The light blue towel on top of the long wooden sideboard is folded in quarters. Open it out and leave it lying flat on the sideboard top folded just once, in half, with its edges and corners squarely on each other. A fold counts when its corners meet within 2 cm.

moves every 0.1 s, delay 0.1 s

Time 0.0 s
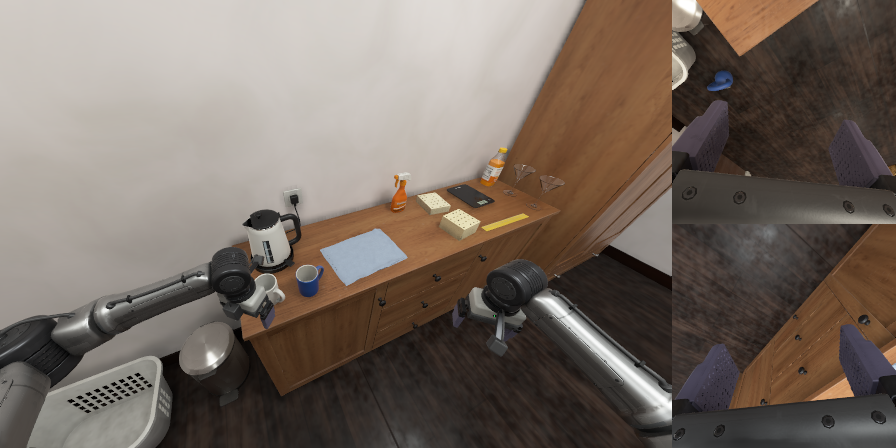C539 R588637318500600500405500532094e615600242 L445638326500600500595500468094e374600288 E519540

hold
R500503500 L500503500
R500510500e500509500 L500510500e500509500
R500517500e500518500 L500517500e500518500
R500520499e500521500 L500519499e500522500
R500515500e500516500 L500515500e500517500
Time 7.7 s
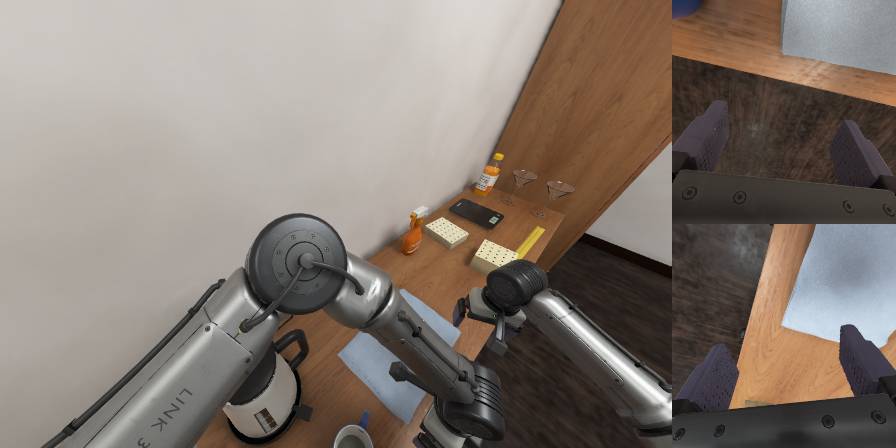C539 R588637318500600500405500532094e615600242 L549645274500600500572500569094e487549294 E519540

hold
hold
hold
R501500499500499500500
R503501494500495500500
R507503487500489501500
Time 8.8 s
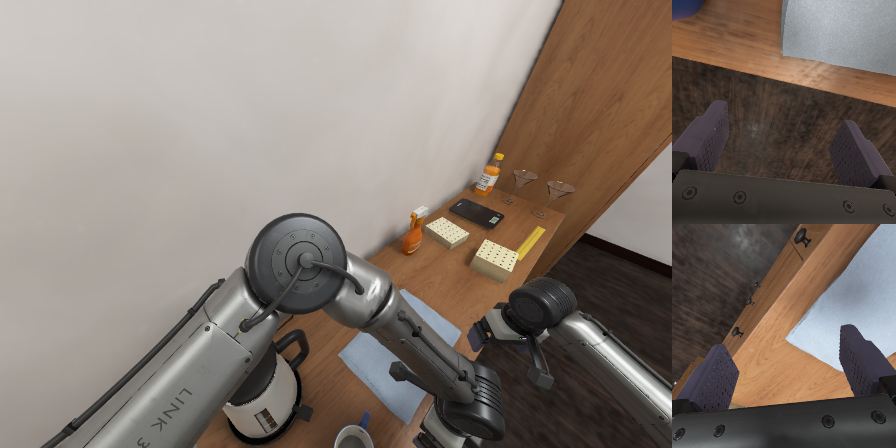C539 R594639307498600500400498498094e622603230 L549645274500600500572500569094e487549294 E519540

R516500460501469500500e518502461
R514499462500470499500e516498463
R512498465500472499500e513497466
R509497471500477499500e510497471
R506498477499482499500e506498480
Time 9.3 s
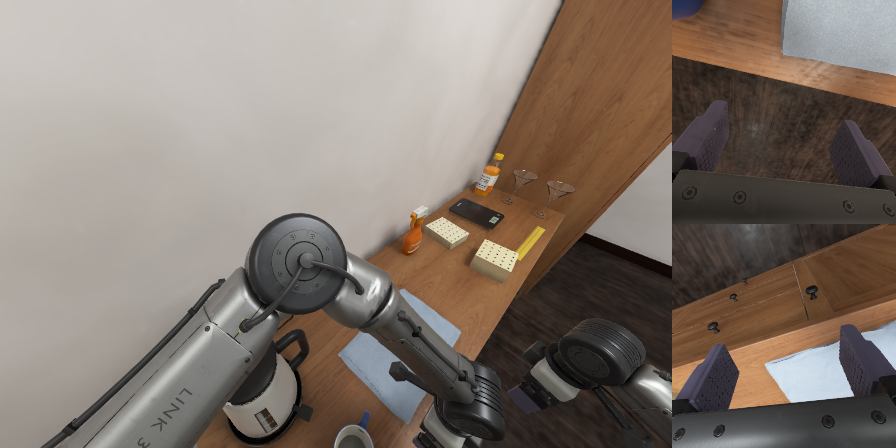C539 R602639286499600501416499445094e631603210 L549645274500600500572500569094e487549294 E519540

R503498486499489499500
R501500494500495499500
R501500499
hold
hold
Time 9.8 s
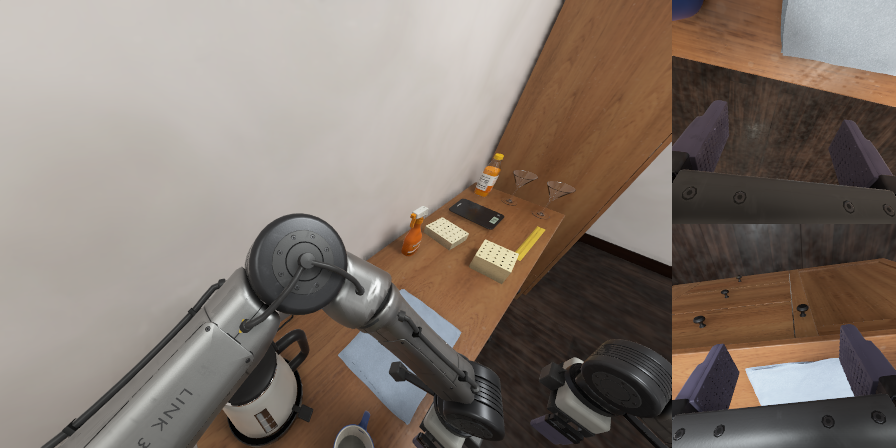C539 R604638279500600500428500431094e633602204 L549645274500600500572500569094e487549294 E519540

hold
E490502
E466509
E432517
E399526
E377531
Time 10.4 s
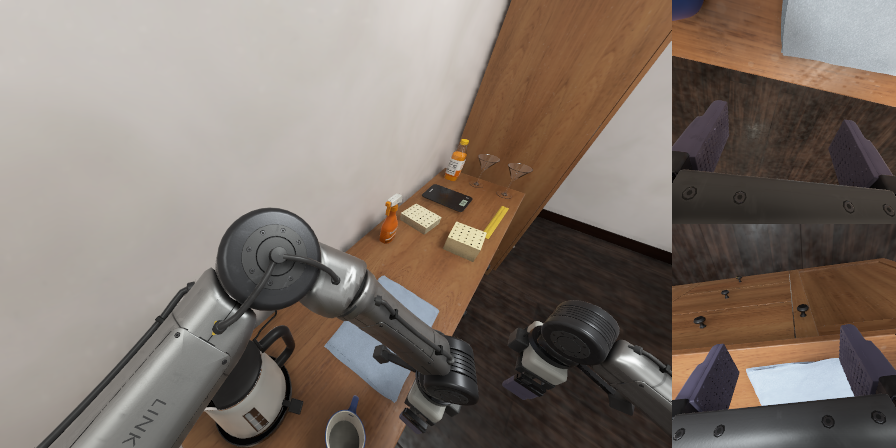C542 R590637302500600500446500416094e636601235 L538644285500600500554500584094e473548290 E505543

E370533
E380531
E406524
E442515
hold
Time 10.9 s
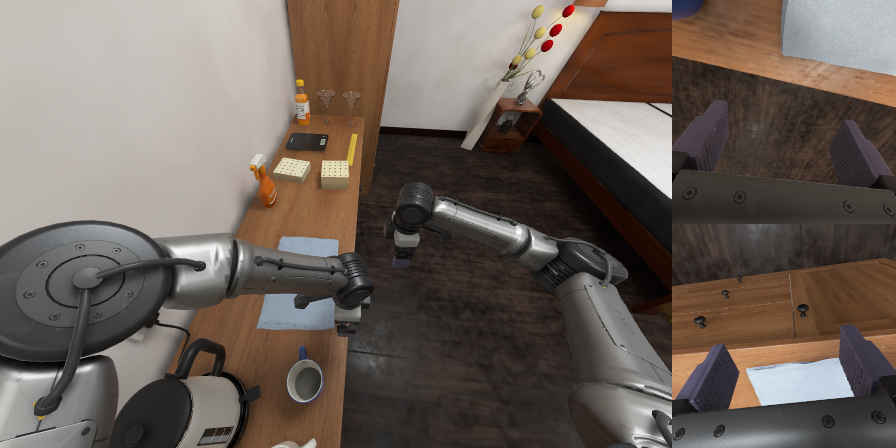C550 R539634341500600500498500400094e613599308 L504642299500600500502500600094e446546269 E474551

hold
hold
hold
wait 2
L496507504500500497460
L492516508500500494460
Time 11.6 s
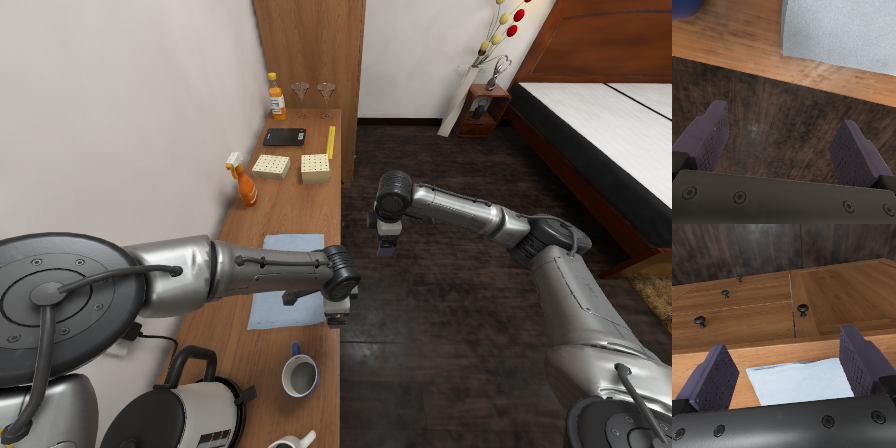C551 R532634344500600500504500400094e609598315 L500642299501600500496500600094e443547266 E470552

L490523509500500492460
L489526509501499492500
L490527507501499494500
L491527504500500497460
L494524502500500499460
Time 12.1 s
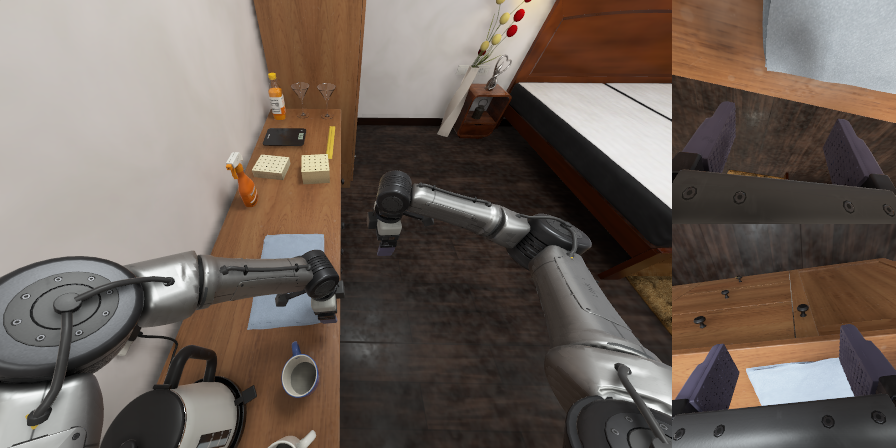C551 R532634344500600500504500400094e609598315 L495655304513599501495500600073e435560267 E470552

L495522501500500499462
L496518500e493521499
L497515500e494519499
L498509500
hold
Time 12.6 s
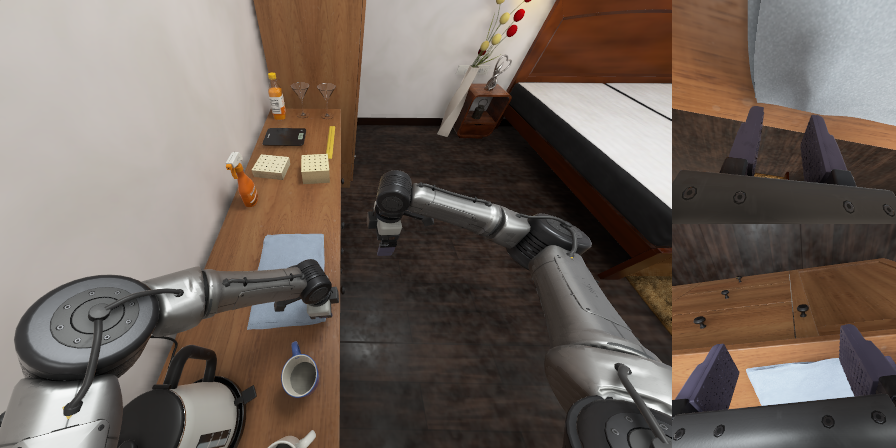C551 R532634344500600500504500400094e609598315 L492665304514599500495501600031e433569267 E470552

hold
hold
L500500500
L500505500
L499508499500500501500
L499504499
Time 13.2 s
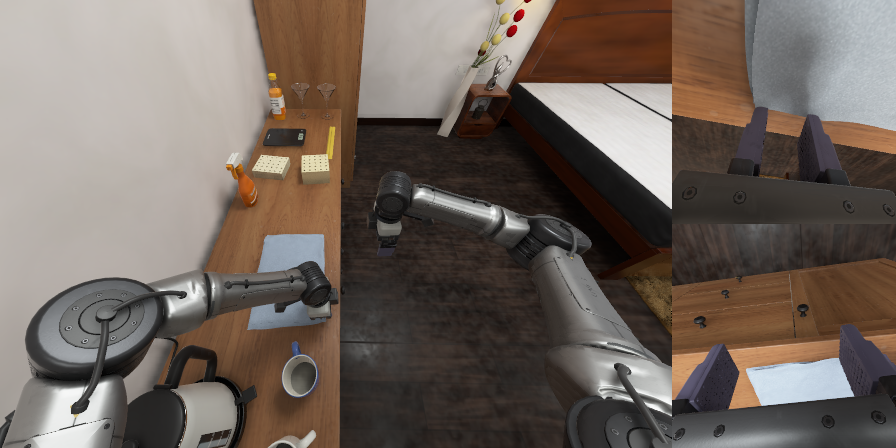C551 R532635344500600500504500400094e609598315 L492666304514599500495500600031e433570267 E470552

L499498500
L499498501
L500501500
hold
L501501500
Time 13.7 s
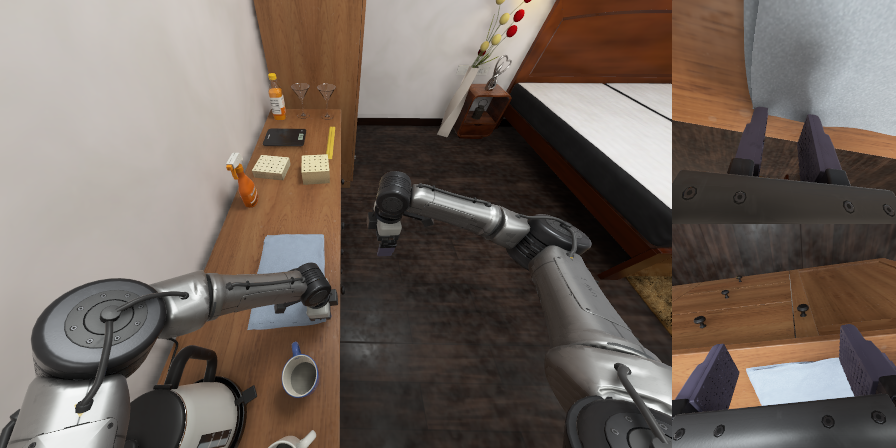C551 R532635344500600500504500400094e609598315 L492667304513599500495500600031e433571267 E470552

hold
L500501500501500500495
L500501501
L500501501500500500489
L500500502
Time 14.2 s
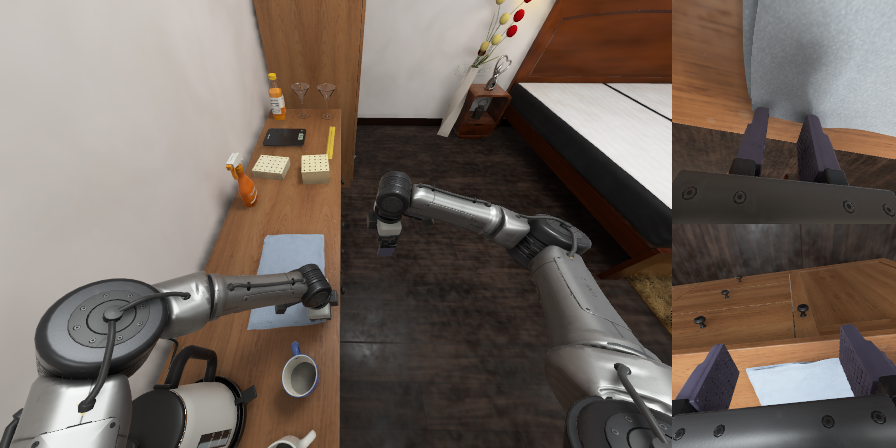C551 R532635344500600500504500400094e609598315 L492668304513599501495500600025e433571267 E470552

L500500502500500500494
hold
L500501501500500500486
hold
L500500501
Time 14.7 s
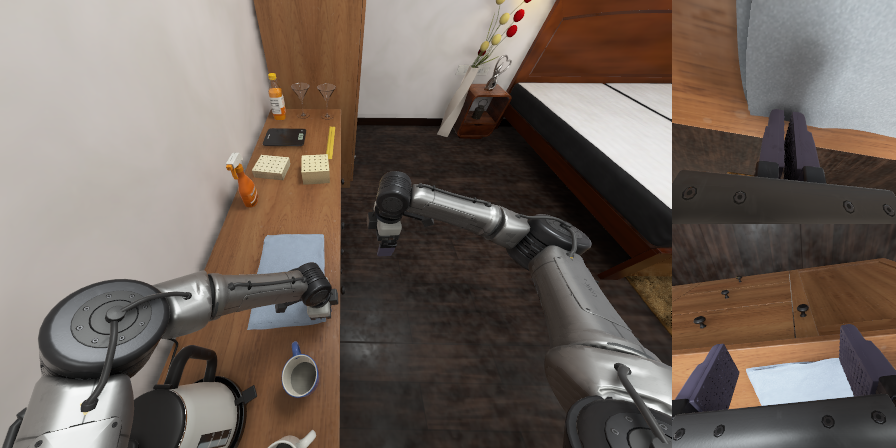C551 R532635344500600500504500400094e609598315 L492668305513599501495500600001e434571267 E470552

L500500501
L500501501
L500502500
hold
hold
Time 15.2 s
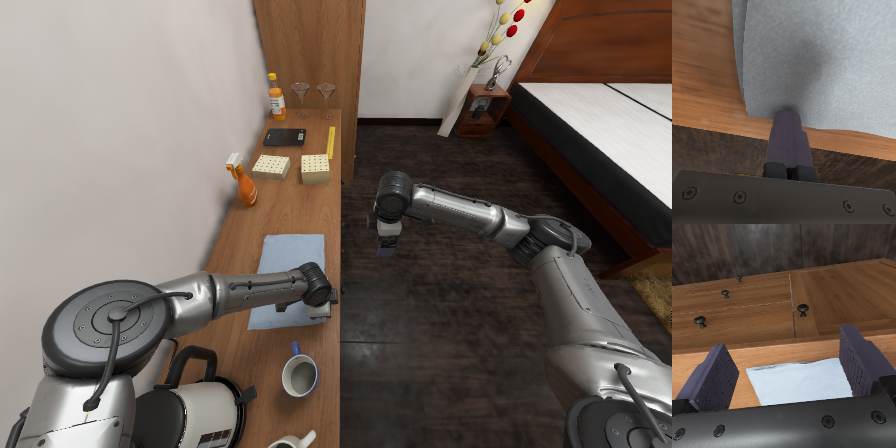C551 R532635344500600500504500400094e609598315 L492668305513599501495500600000e434572267 E470552

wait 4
L501499500
L500498501
L498494503
L496489506
L495484508
L495482509500501499500
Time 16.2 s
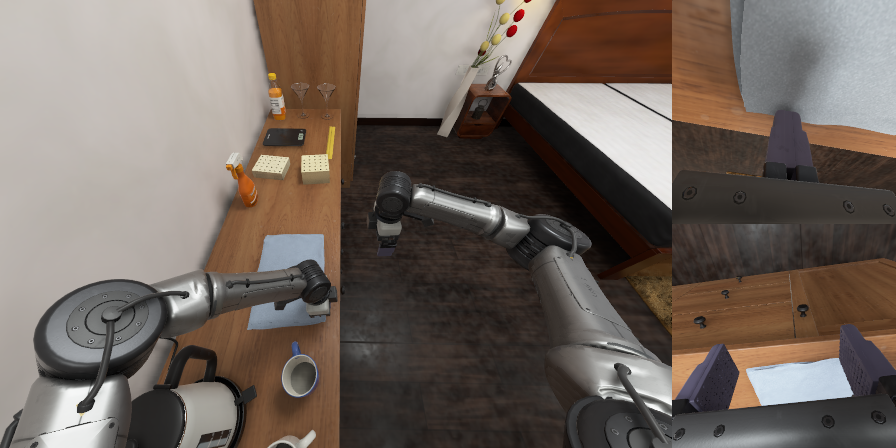C551 R532635344500600500504500400094e609598315 L491666306513599501495500600000e433571267 E470552

L496488506
L498496502
hold
L501500500
hold
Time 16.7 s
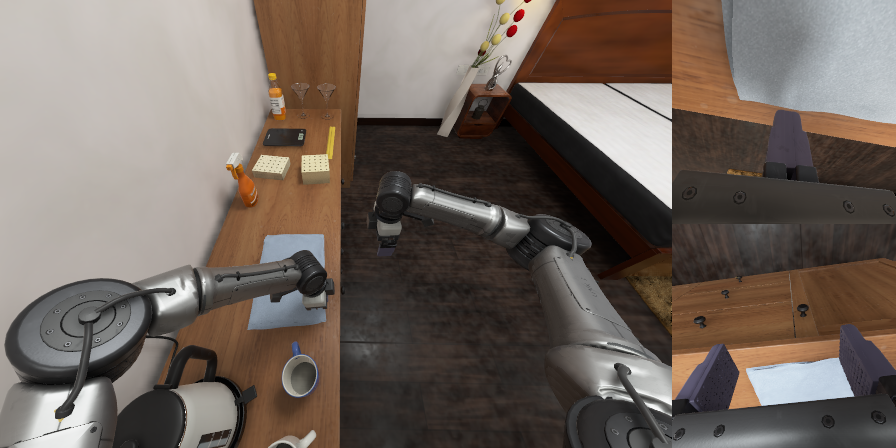C551 R532635344500600500504500400094e609598315 L490661309514599501496500600000e431569266 E470552

hold
L501503497499499500531
L502506494499499501500
L504508492
L504509492
L503511492
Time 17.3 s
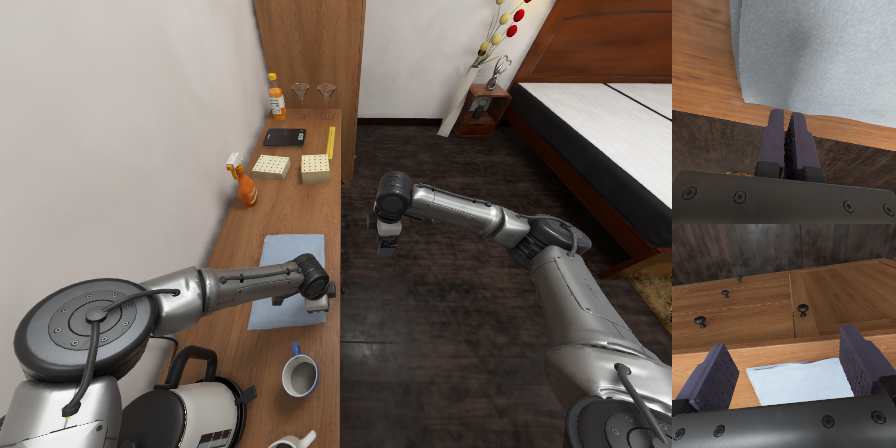C551 R532635344500600500504500400094e609598315 L491663307513599500495501600010e432569266 E470552

L502511494
L502510496e505503502
L501509498e504502501
L500507500e500508500
L500505500e496508498
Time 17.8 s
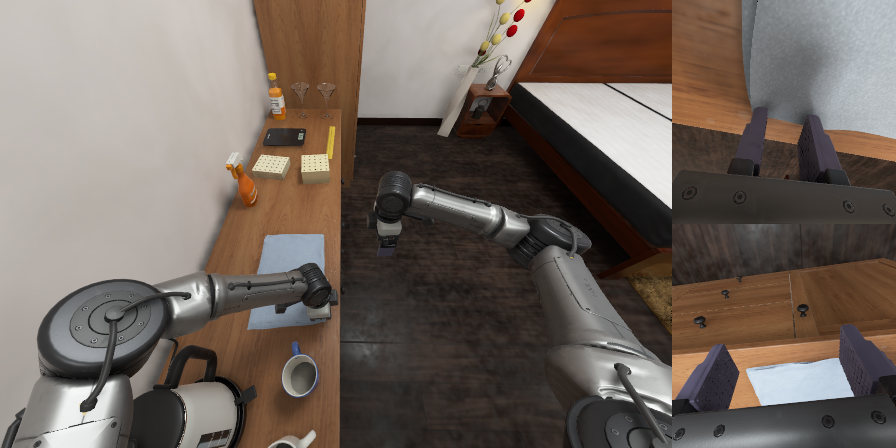C551 R532635344500600500504500400094e609599315 L492669304513599500495501600031e433572267 E470552

Le496506498
hold
hold
hold
hold
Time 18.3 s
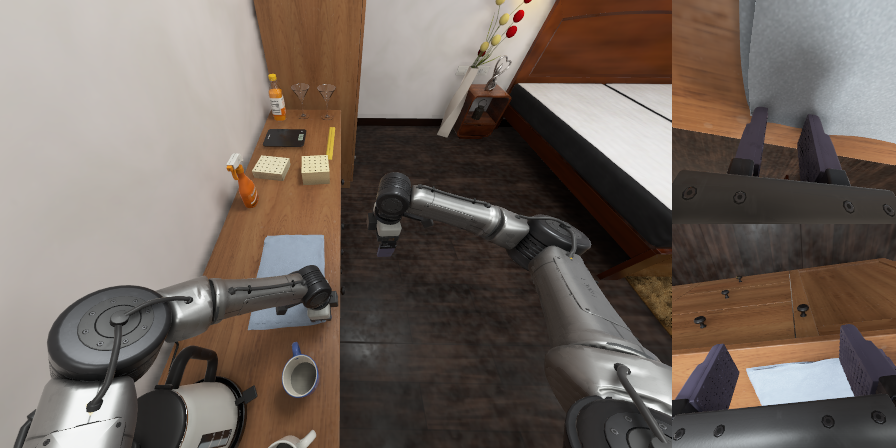C551 R532635344500600500504500400094e609599315 L492670304513599500495501600031e432575266 E470552

L500501500
hold
L500501500
L500501500
hold
L500501500
L500501500
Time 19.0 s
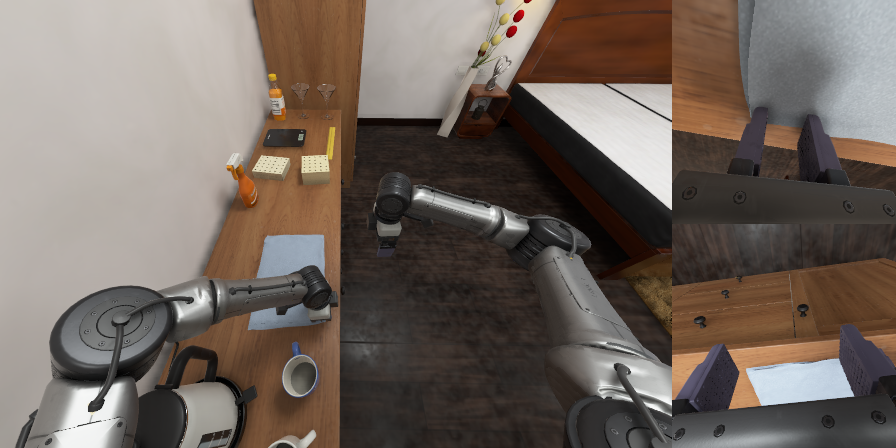C551 R532635344500600500504500400094e609599315 L492671304513599500495501600031e433576266 E470552

hold
hold
L500501500
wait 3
L500501500500500500492
L500502501
L500501501500500500490
L500501502
L500501502501500500490
L501501501501500500490
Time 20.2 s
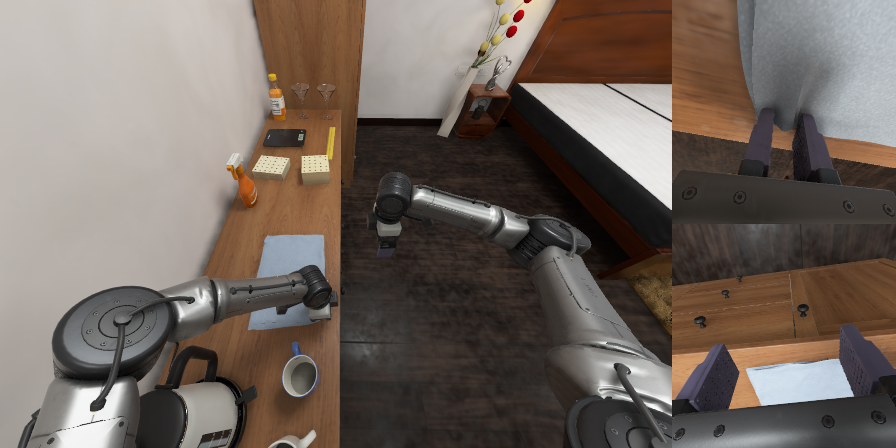C551 R532635344500600500504500400094e609599315 L492671305513599500495501600017e433576267 E470552

L501502501500500500494
L500502502500500499494
hold
hold
hold
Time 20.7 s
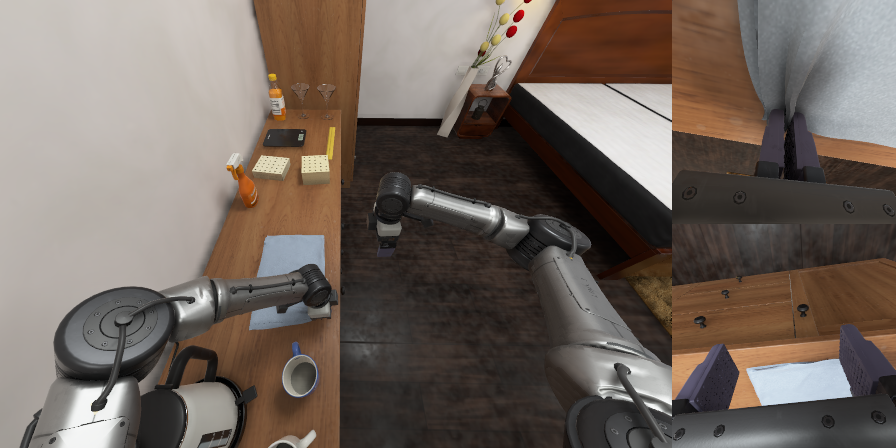C551 R532635344500600500504500400094e609599315 L492671305514599500495500600006e433577266 E470552

L500501500500500500490
hold
L500502500
hold
hold
L500501500
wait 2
L500500500
L499494503
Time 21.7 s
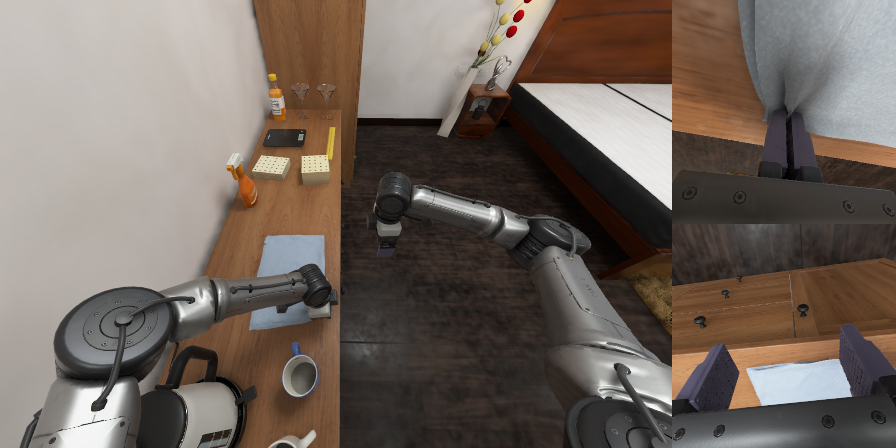C551 R532635344500600500504500400094e609599315 L492671305514599500495501600002e433577267 E470552

L497486506
L495479508
L494477508500501500500
L496485505
L499495502
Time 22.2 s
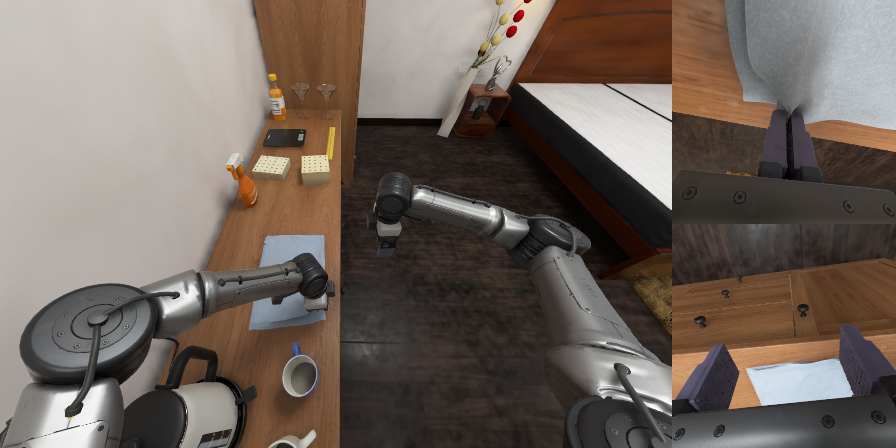C551 R532635344500600500504500400094e609599315 L490662309514599500496500600002e430572266 E470552

hold
hold
hold
hold
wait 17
R499501494499500498460 L491488505500500504500
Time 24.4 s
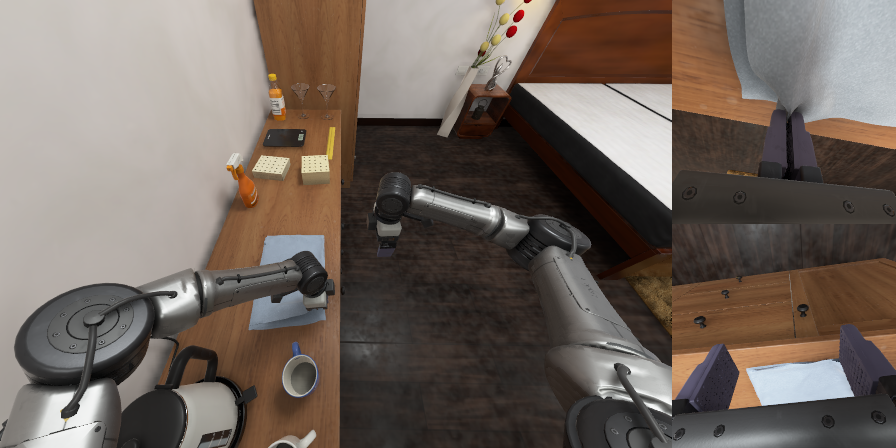C551 R532635344500600500504500400094e609599315 L490662309514599500496500600002e430572266 E470552

R498502487499500497460 L481476511500500507500e499478499
R494504480500500497460 L472469518500500509500e498475498
R492507475500499497500 L468468522500499508500e497477497
R490509469500499498460 L467469525500499505500
R488511465500500499460 L466472528500500502500
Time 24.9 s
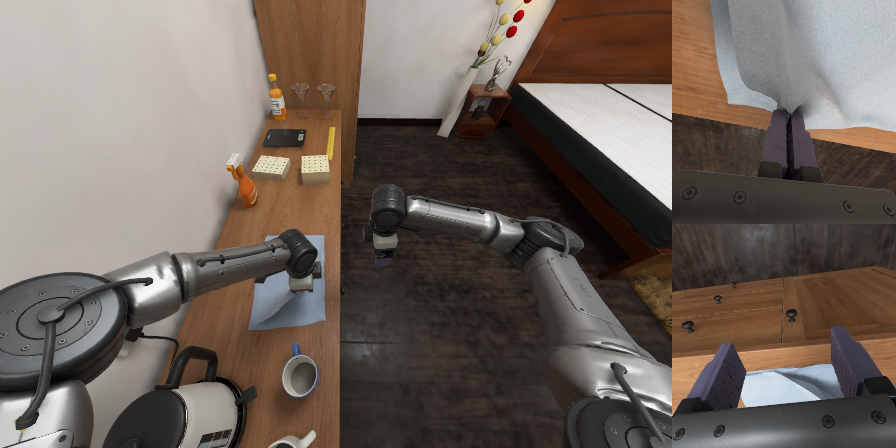C551 R529638332505600500505500400071e606601315 L476647318501600500495500600002e428561264 E470552

R486514461500500500460 L465476530
R483518459 L465479531
R478521460 L469484529
R474524464 L473488525e504503502
R469526472 L479493519
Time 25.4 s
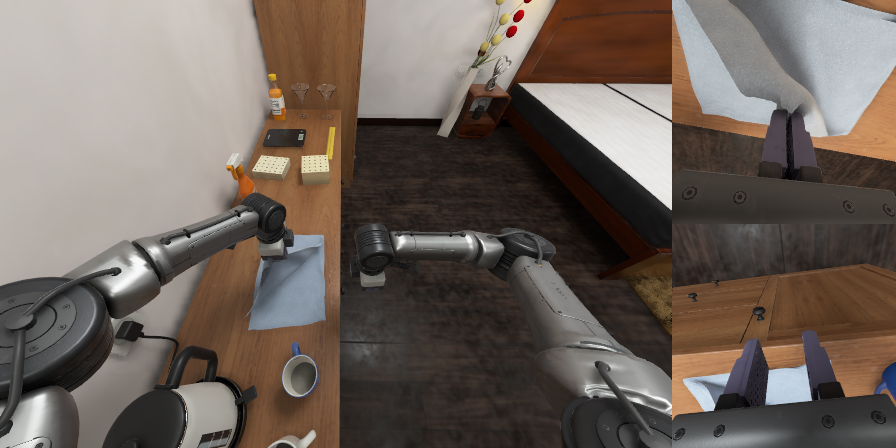C551 R520647313505600500505500400031e601609315 L460637333501600500495500600002e426562263 E470552

R466527479 L485495514
R467524485 L491498509
R470521490 L494499506
R474518494 L497500503
R479514497
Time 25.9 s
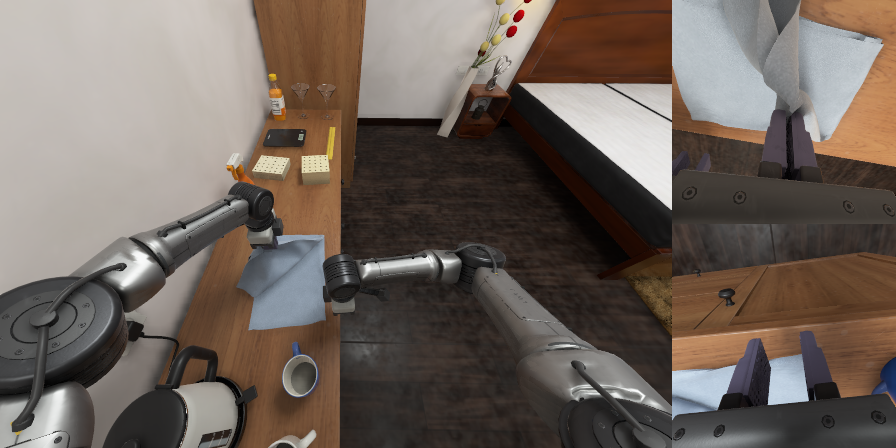C551 R504660304505600500505500400031e583621314 L453635338501600500495500600002e428564265 E470552

R488507499 L500500501
R497502500
hold
hold
hold
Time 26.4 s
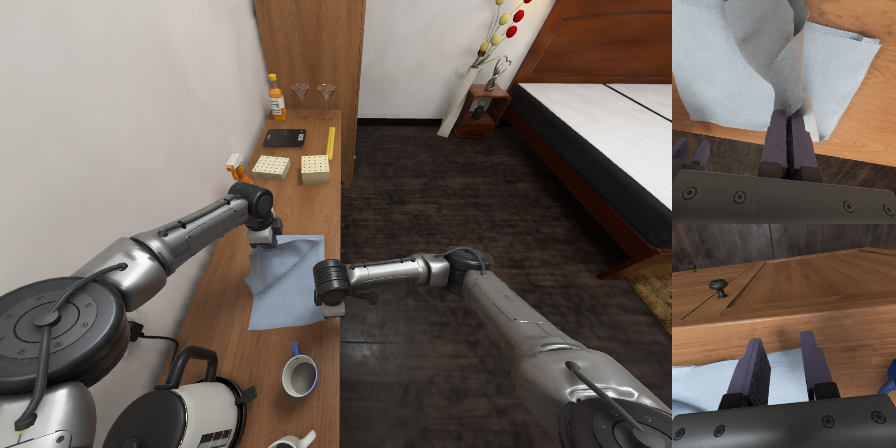C551 R499663304505600500505500400031e578624313 L453635339501600500495500600002e428564265 E470552

hold
R494504501
R489508502500501500500
R486511502
R487513502
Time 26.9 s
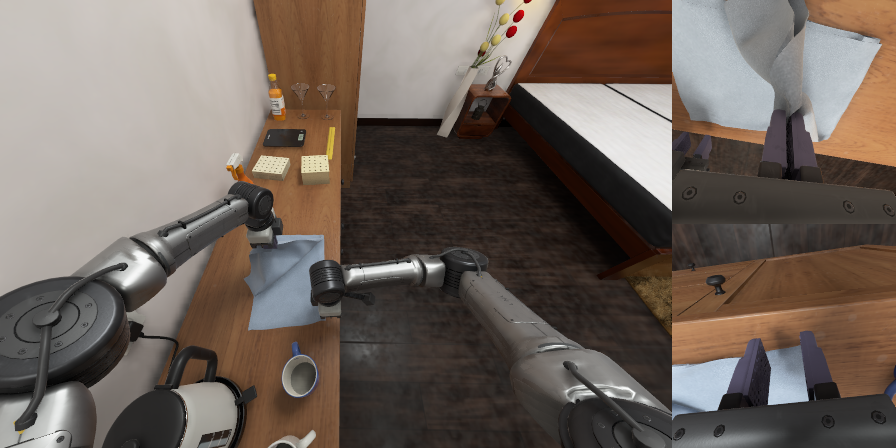C551 R496665304505600500504500400031e576625313 L453635339501600500495500600002e428564265 E470552

R490513502
R493512501
R496510500
R499507500
hold
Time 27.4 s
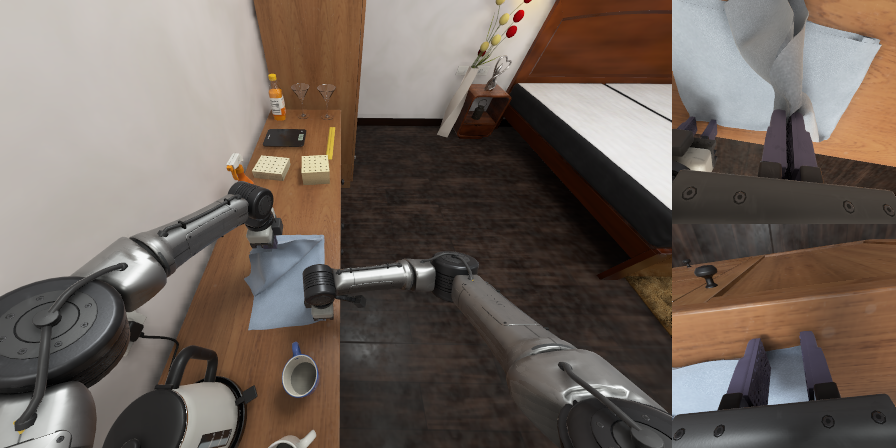C551 R492671305505600500504500400031e571627311 L453635339501600500495500600002e428564265 E470552

hold
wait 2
R500501500
R500502500
hold
R500501500
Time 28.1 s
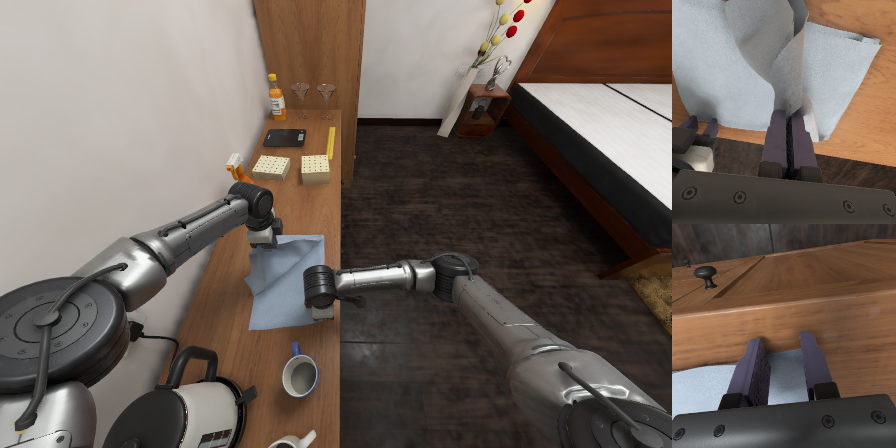C551 R492672305505600500504500400031e571628311 L453635339501600500495500600002e428564265 E470552

R500502500
hold
R500502500
R500502500500500500492
R501503500
R501503501500500500490
R500503502
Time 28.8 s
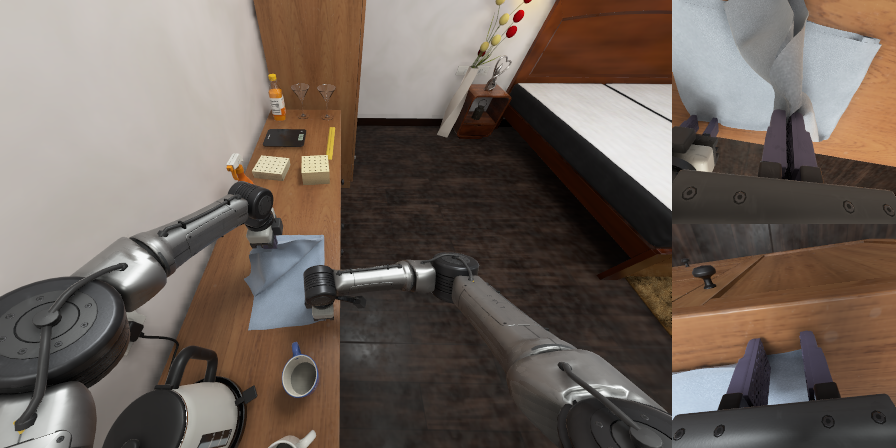C551 R492672305505600500504499400031e572628311 L453635339501600500495500600002e428565265 E470552

hold
R501503502501500499490
R501503502501500499490
R501504502500500499494
R501504502500500499494
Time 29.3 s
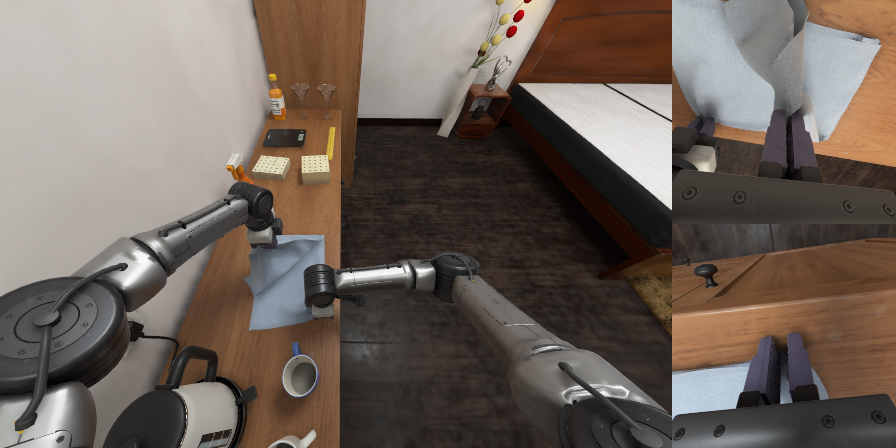C551 R492672306504600500505499400007e572628311 L453636339501600500495500600002e428565265 E470552

hold
hold
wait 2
R502503500501500499490
hold
hold
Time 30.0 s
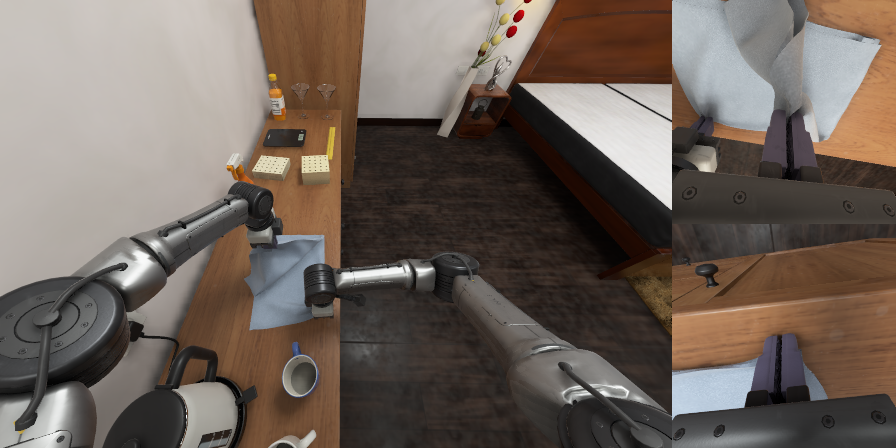C551 R492672306505600500505500400003e572627311 L453635339501600500495500600002e428565265 E470552

L500500499
hold
hold
R501500501 L500499500
R502491501500499499500 L500496500
R503480501501497499500 L500492500500500501500
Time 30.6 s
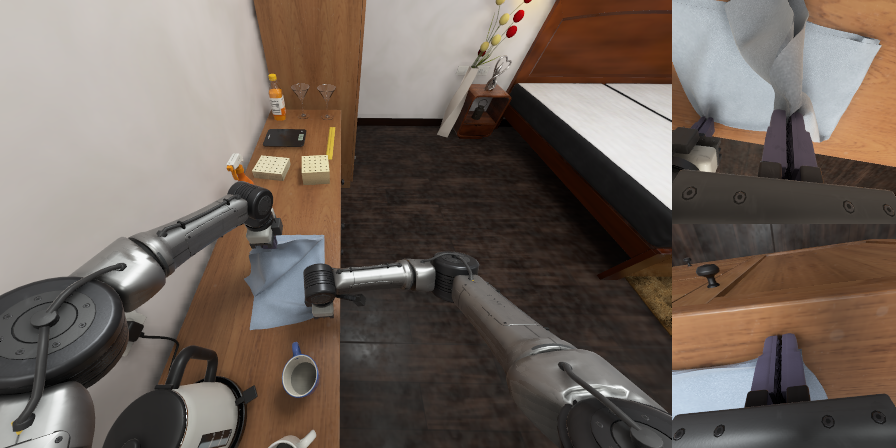C551 R492672306505600500505500400003e571627311 L453635338501600500495500600002e428564265 E470552

R507465504503492499500 L500486500
R514455507504487499500e509470519 L500482501
R527453510506479497500e521458523 L501480500
R540457514509473495500e532450521 L501479500
R545461517510470494500e538450515 L501479499
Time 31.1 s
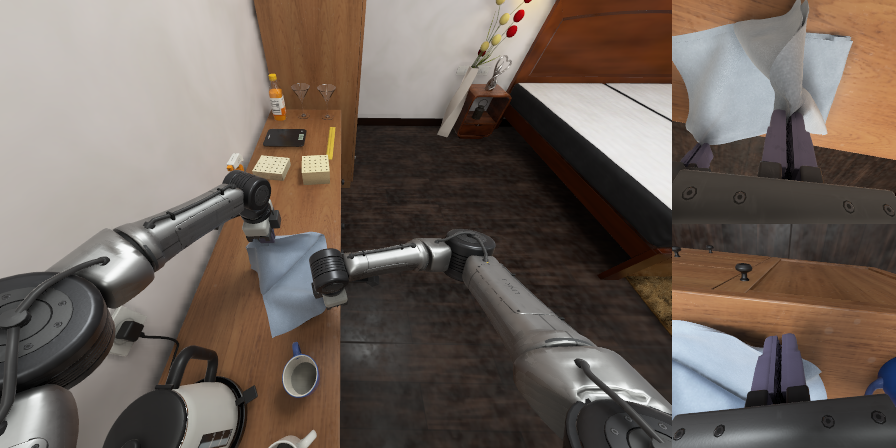C551 R501651309507599510530508405003e576615319 L453626338500600501495499600002e427560264 E470552

R543464521511469493500e539456508 L501480497
R535463530513469491500e534461504 L502478496
R526461539516471490500e530464502 L502477495
R520462548517473490500 L503478494
R517464554518475490500 L504479492
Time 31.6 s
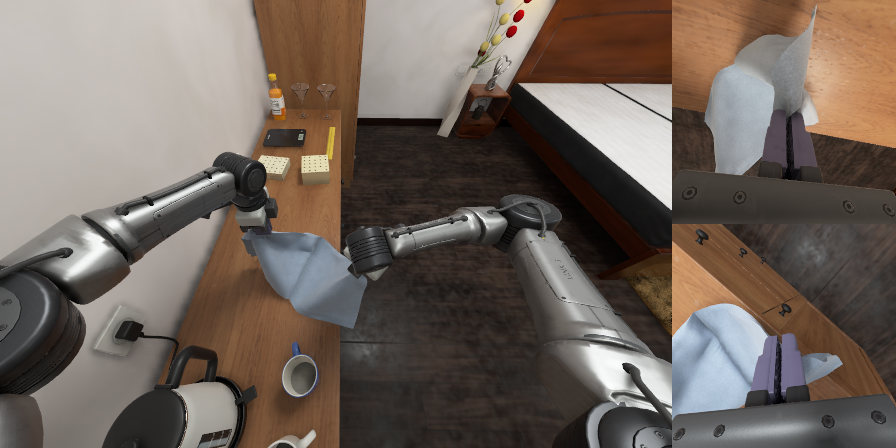C551 R521629328508590542580519443003e598588323 L454614336500600500495500600002e426551261 E470552

R513467558519478490500 L505481490
R509470560519480489500 L505483489e496483493
R506473561518483489500 L505485489499502501500
R504475562518485489500 L505487489500504502500
R503477563517487489500 L506489488500505502500
